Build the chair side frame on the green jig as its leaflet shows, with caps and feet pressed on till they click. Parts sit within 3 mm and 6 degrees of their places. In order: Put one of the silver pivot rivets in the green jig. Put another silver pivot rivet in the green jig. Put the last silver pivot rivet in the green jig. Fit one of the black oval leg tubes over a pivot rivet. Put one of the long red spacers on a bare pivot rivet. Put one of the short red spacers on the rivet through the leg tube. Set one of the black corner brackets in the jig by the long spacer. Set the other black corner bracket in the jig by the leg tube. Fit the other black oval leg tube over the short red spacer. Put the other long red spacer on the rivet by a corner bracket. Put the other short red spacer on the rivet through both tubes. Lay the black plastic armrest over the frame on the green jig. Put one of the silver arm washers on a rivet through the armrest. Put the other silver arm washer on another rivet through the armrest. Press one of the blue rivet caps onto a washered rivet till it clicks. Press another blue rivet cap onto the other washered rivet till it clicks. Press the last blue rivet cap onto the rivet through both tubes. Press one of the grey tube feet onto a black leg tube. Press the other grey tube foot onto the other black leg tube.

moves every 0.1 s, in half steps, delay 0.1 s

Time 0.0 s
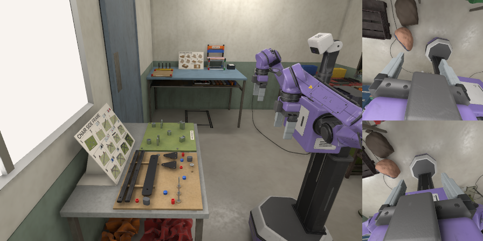C525 R609597540500600500508500600094e651553612 L599599436500600500508500600094e660586398

hold
R500496500 L500496500
R500488500e500488500 L500486500e500488500
R500472500e500472500 L500472500e500472500
R500456500e500456500 L500456500e500456500
R500442502e502446500 L500442500e500444502
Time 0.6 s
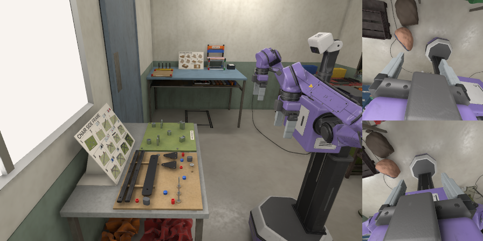C525 R609595540500600500508500600094e651550612 L599596436500600500508500600094e660582398

R500432502e504440497 L502432500e503434504
R500434502e504440497 L500434500e500436502
R500438500e502440498 L500438502e502438502
R502442500e500442500 L500442502e500442500
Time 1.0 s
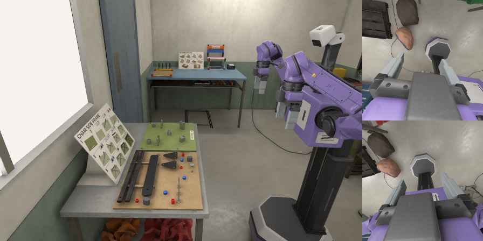C525 R609585540500600500508500600094e652541612 L599586436500600500508500600094e660572398

R500444498e500442500 L500442500e500442500
R500442500e500442500 L500442500e500444500
R500444500e500444500 L500444500e500444500
R500444500e500444500 L500444500e500444500
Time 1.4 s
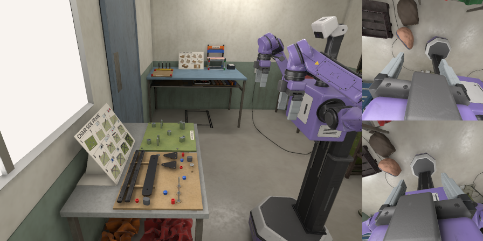C525 R609576540500600500508500600094e652532612 L599577436500600500508500600094e660563398

R500446500e498444500 L500446500e500444500
R500442500e500442500 L500442500e500442500
R500442500e500442500 L502442500e500442500
R500440500e500442500 L502442500e500442500
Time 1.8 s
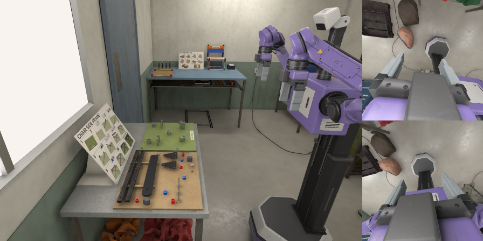C525 R609567540500600500508500600094e652523612 L599568436500600500508500600094e660554398

R502446500e498444502 L502446500e500446498
R502456500e497446505 L500454500e497454496
R500470500e497460505 L500468500e497468496
Le499484496
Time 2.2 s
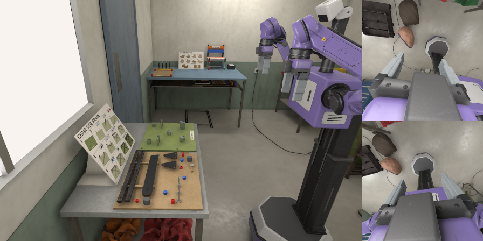C525 R610559540500600500508500600094e651514612 L599560436500600500508500600094e660547398

hold
hold
hold
L500498502
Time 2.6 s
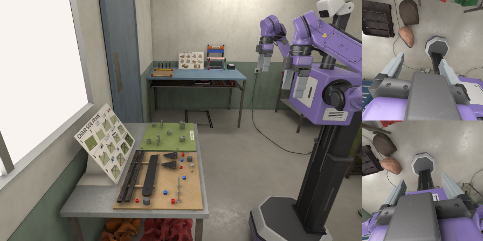C525 R609557540500600500508500600094e651513612 L599558436500600500508500600094e660546397

hold
hold
B506500499
L500500500 B516500498
B530500496
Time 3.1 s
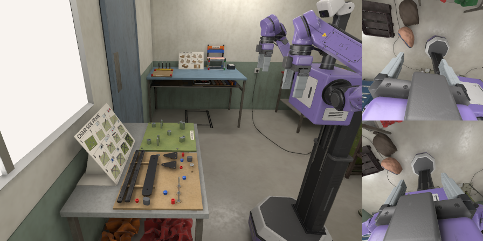C525 R608557540499600500508500600094e649513612 L598558437499600500508500600094e657546398

B543500494
B554500492
B562499491
B567499490
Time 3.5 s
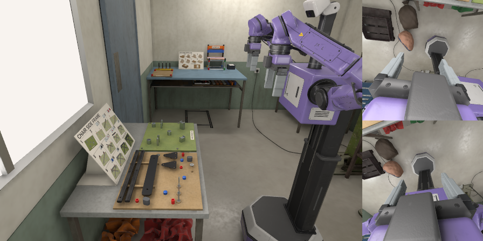C525 R588557544500600500510500599094e631513615 L575558440500600500510500600094e635546400

B570499491
B569500492
B566500491
B559499491
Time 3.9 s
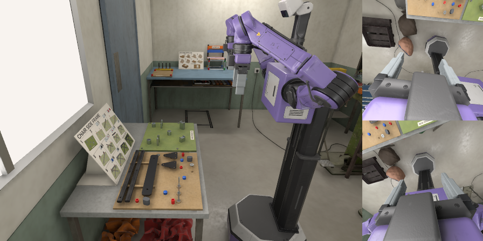C525 R561557549500600500513500599094e606513619 L545559446500600500512500599094e605546404

B551499492
B540500495
B527500499
B513500498
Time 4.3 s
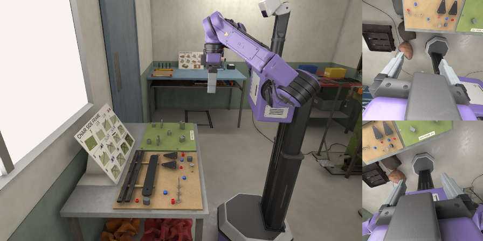C525 R543558553500600500514500599094e591513622 L526559450500600500514500599094e586546408

B504500495
B500500488
R506498501 B499500477
L497500505 B499500465
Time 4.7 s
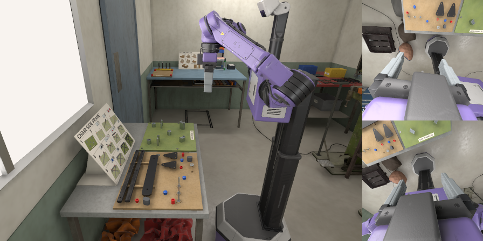C525 R545557555500600500517500598094e592513624 L525558453500600500517500599094e581546409

R497502507 B500500454
B500500445
B500500437
L502498502 B500500430
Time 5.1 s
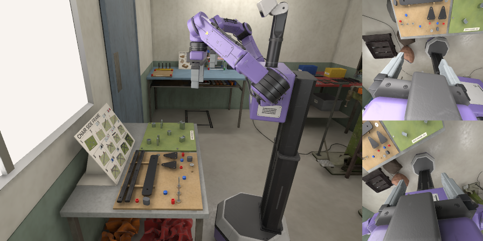C525 R549557568500600500531500595094e606513628 L514559470500600500531500595094e564546418

L502498502 B500500423
B500500419
B500500415
R500500502 B500500413
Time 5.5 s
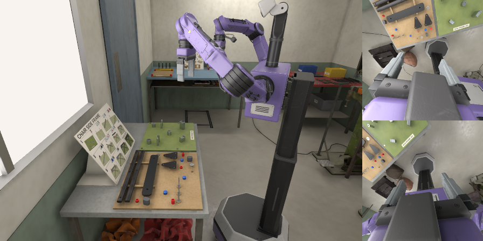C525 R559557585500600500551500586094e628513631 L503558497500600500551500586094e541546435

B500500412
B500500413
B500500415
B500500418
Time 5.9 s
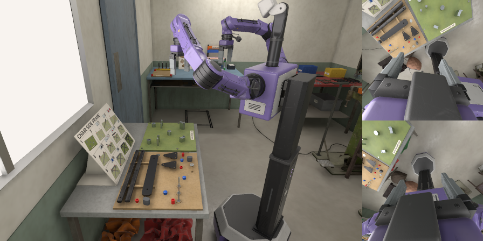C525 R574557601500600500570500571094e652513629 L499558529500600500570500571094e520546459

B500500424
B500500430
B500500438
B500500447
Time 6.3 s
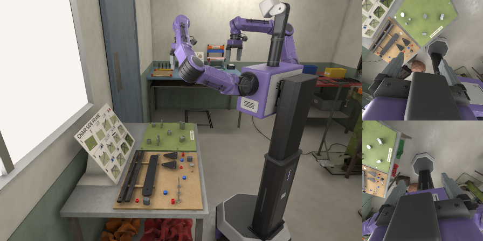C525 R589557611500600500583500556094e671513623 L501558555500600500583500556094e508546483

B500500457
L500500498 B500500467
R498500498 B500500477
L499500496 B500500488
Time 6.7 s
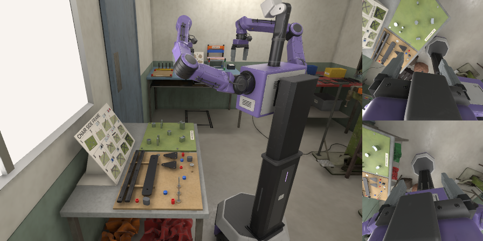C525 R597557615500600500588500547094e680513618 L504558568500600500588500547094e504546495

hold
R498498498
hold
hold
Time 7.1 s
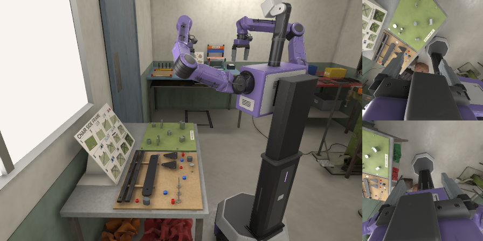C525 R597557614500600500589500546094e681513618 L504558568500600500588500547094e504546496

L500500500
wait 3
L500502500
L502506500498502498500
L504516499493504497500
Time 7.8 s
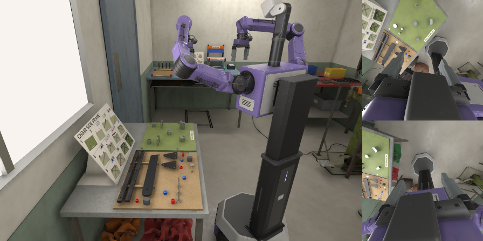C525 R597557614500600500589500546094e681513618 L504559568500600500588500547094e504546496

L504526499487508494500
L506540497480510491500
L507552495474512488500e503484510
L509564491469514482500e503484510
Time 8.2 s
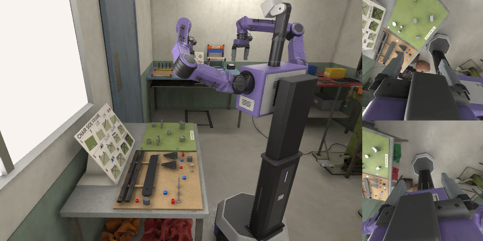C525 R597557614500600500589500546094e681513618 L505563568503600493590500543094e504545497

L512574484465516479500e506480511
L513582476462518473500e504480514
L513588466459518470500e504480516
L515592453456516464500e505478518
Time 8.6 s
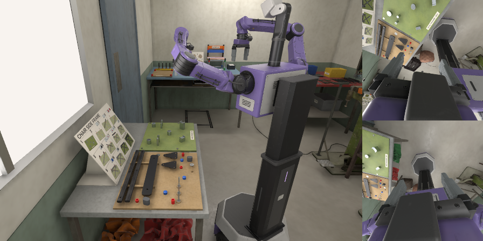C525 R597557615500600500589500546094e681513618 L506575565513595473594497535094e505542499

L515596441454514460500e507478517
L518594429453510454500e509474519
L520590416452504451500e509474521
L522582404454498448500e511472521
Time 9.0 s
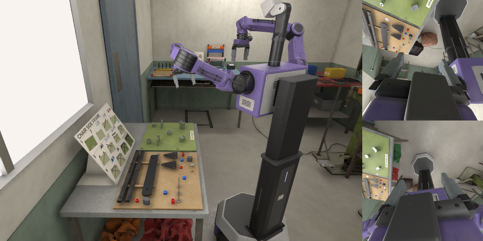C525 R597557615500600500589500546094e681513618 L509590556530581449594484530094e506538502

L525574393456490446500e511472521
L527564385459484443500e513470520
L528552378461476445500e515468520
L532538374466468446500e517468520
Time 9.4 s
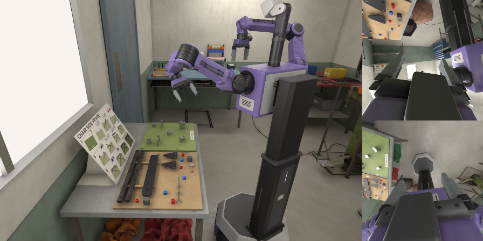C525 R597557615500600500589500546094e681513618 L513602539554554435584465541094e508534505

L533524372470458450500e519466517
L537510371475450455500e521464517
L540498375480444463500e523464519
L543488382486438472500e527462516
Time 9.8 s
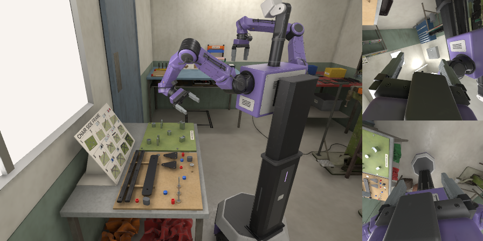C525 R597557615500600500589500546094e681513618 L518606519579525444561453564094e511529507

L547482394491430481500e529462518
L547478410495424495500e531460520
L544484427500418512500e534458525
L530494447501414532500e539456531
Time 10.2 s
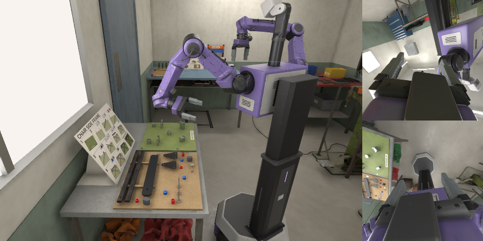C525 R597557614500600500589500546094e681513618 L525603503596513477527452583094e515523510

L509514464503412558500e542456536
L475532471498416581500e543458542
L440542464492428598500e543460546
L412540450483442606500e541466546
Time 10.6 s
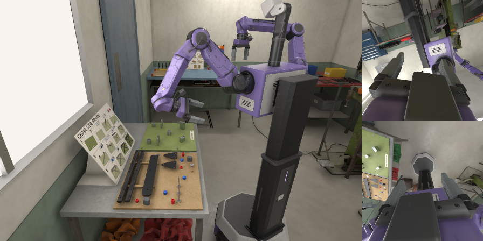C525 R597557614500600500589500546094e681513618 L527606497588542523499454589094e521516516

L395528433475458605500e539470547
L389512420468468600500e537476545
L391496409463478590500e534480541
L401480406461484581500e532484538
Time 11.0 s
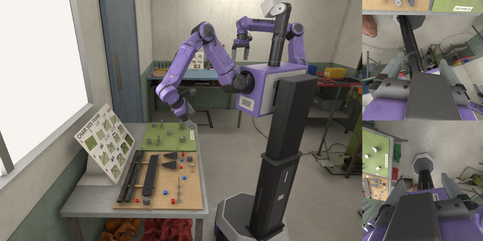C525 R597557614500600500589500546094e681513618 L511610486544584532499465594094e527512522

L413468406460488571500e527486534
L428460412462490560500e525488531
L442456420465492550500e520490527
L453460432469494539500e515494522
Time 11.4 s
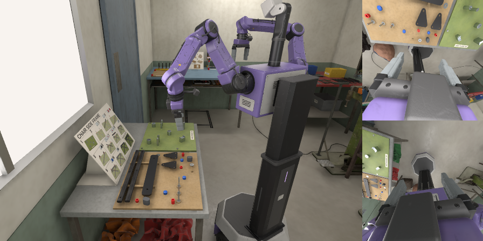C525 R597557615500600500589500546094e681513618 L497606472507599514501485599094e531510527

L466466448476496528500e513496518
L479476465483498519500e508498513
L487484480490498512500
hold
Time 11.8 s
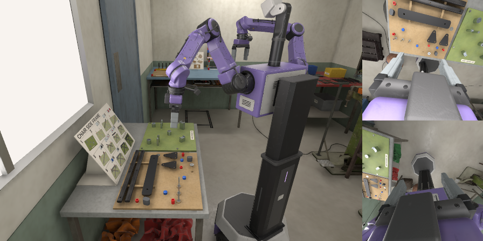C525 R597557615500600500589500546094e681513618 L492600463491600501500499600094e533509529

hold
hold
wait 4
R500504500 L502504500
R500518500e500518500 L502518500e500518500
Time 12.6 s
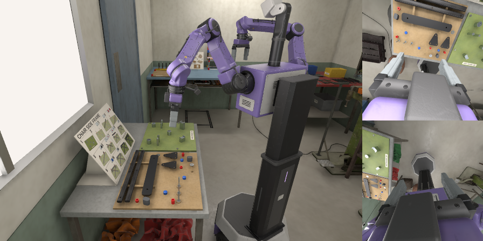C525 R597557615500600500589500546094e681513618 L491600462489599500500500600094e533509530

R500534500e500534500 L502534500e500534500
R500544500e500548500 L500544500e500548500
R500540500e500542498 L500540500e500544500
Re500528498 Le500528500
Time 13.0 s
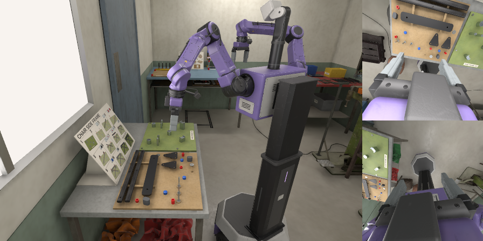C525 R597563615500600500589500546094e681519618 L491606462489599500500500600094e533515530

hold
hold
hold
hold
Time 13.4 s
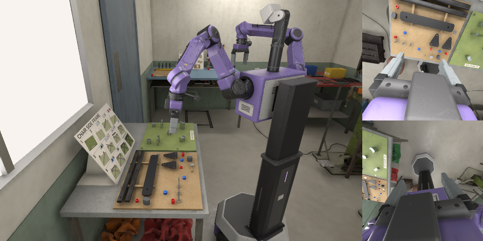C525 R597564614500600500589500546094e681520618 L491607462489599500500500600094e533517530

L500504500500500500460
L501512496500498498460
L502528490500498498460
L507554477499496496466e464518475
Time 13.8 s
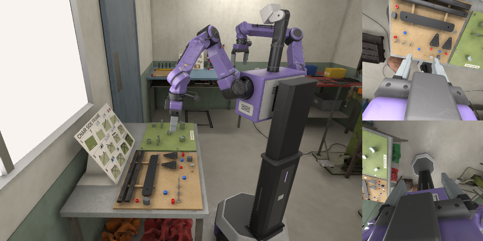C525 R597564615500600500589500546094e681520618 L492608462490599500499500600039e532517529

L509580466501494496500e441534468
L514604456501490494500e426546454
L515618449501488492500
L516626447499488492500e425562434
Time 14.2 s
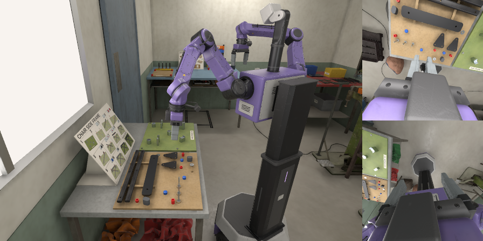C525 R597564615500600500589500546094e681520618 L493622456493600500495499600020e522523522

L516628447499488492500e425572434
L517626449499488494500e431578433
L515622453499488494500e442576434
L511610466499488494500e452572447
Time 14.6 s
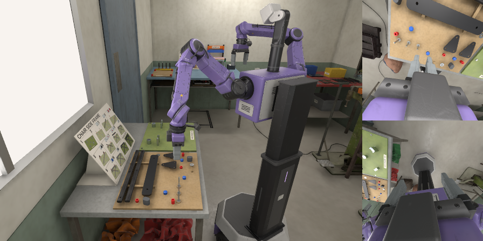C525 R597564614500600500589500546094e681520618 L496642448497600500489499599020e511534511

L507594479e460566463
L504570487499494496500e470552478
L503550495500496498500e480538485
L502532498
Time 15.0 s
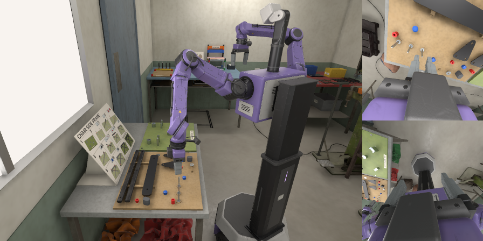C525 R597564614500600500589500546094e681520618 L497656445500600500485500599020e506544506

L500520500
L500510498500498500500
L500504500
hold
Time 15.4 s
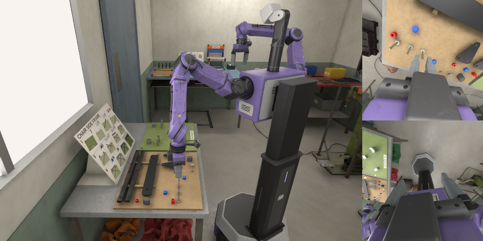C525 R597564614500600500589500546094e681520618 L497658445500600500483500599020e505545505

hold
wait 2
L500508500
L498518502498500500500
L498530502
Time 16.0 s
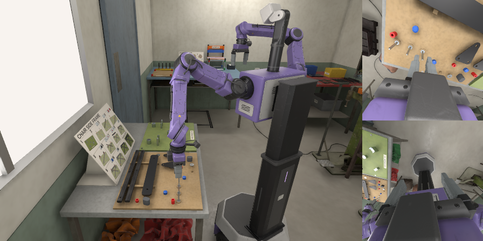C525 R597564614500600500589500546094e681520618 L497659445500600500483500599020e505546505

L498536502
L500536500
L500530500
L500522500
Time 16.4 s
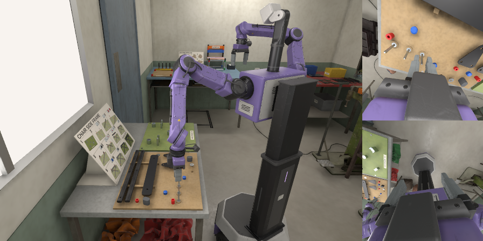C525 R597564614500600500589500546094e681520618 L497665445500600500483500599020e504549503

L500512500
L500506500
hold
hold
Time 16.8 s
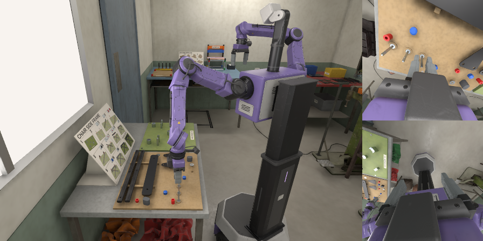C525 R597564614500600500589500546094e681520618 L497666445500600500483500599020e504550502

L500500500500500500480
hold
hold
hold
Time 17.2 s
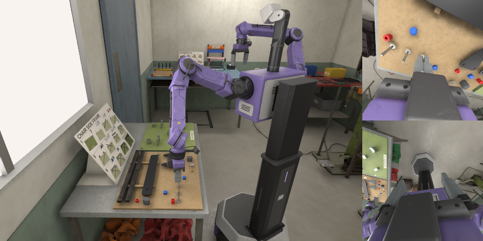C525 R597564614500600500589500546094e681520618 L496666445500600500483500599004e504550502

L500498500
L501488504
L498476514
L493468548
L486468583
L481474618
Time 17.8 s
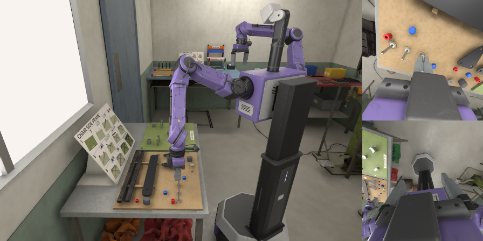C525 R597564614500600500589500546094e681520618 L496663449500600500483500599004e505545507

L478480637
L475486647
L476488649e526464595
L474490650e531470597
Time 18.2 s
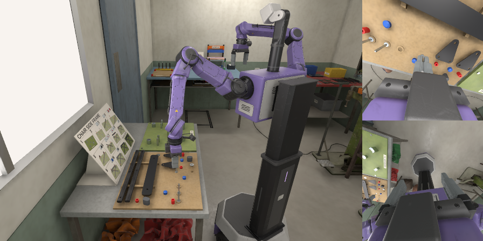C525 R597564615500600500589500546094e681520618 L492660469500600499483501599004e509537520

L476490649e533478598
L476492651e537482596
L476492651e540486595
L476492651e544490594
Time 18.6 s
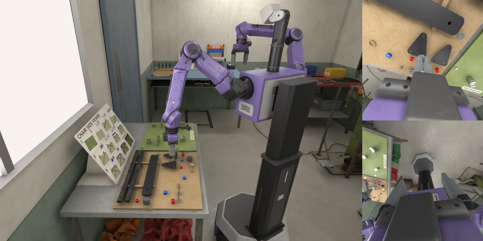C525 R597564614500600500589500546094e681520618 L488658493500600499483501599004e514534536

L474490651e548496592
L474490651e552502591
L474490651e553506587
L476490649e555510583
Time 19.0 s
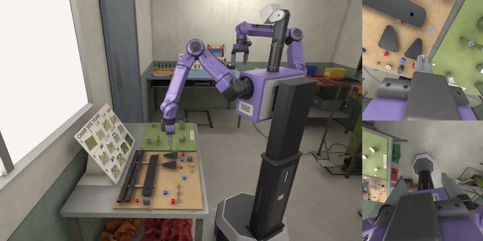C525 R597564614500600500589500546094e681520618 L484657517500600499483501599004e522534551

L474490650e552514577
L474490650e551518571
L474490651e548522564
L475492647e545526558
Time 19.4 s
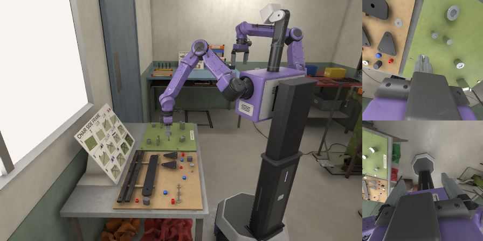C525 R597564615500600500589500546094e681520618 L480655540500600499483501599004e530537564

L477494643e538528551
L480496624e528528540
L483498604e519526532
L487502575e511522521
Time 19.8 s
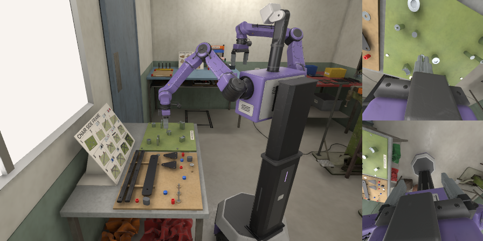C525 R597564615500600500589500546094e681520618 L476655562500600499483501599004e536541571

L492504552e504518514
L495506531e501512508
Le499508504
L499504506
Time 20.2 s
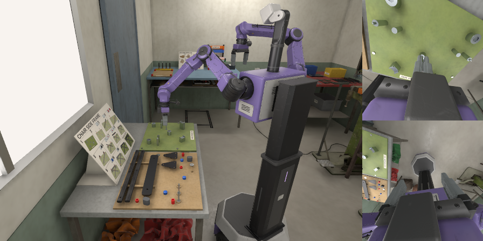C525 R597564615500600500589500546094e681520618 L475655570500600499483501599004e537544573

hold
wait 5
L502500500
L506500499
L510502501
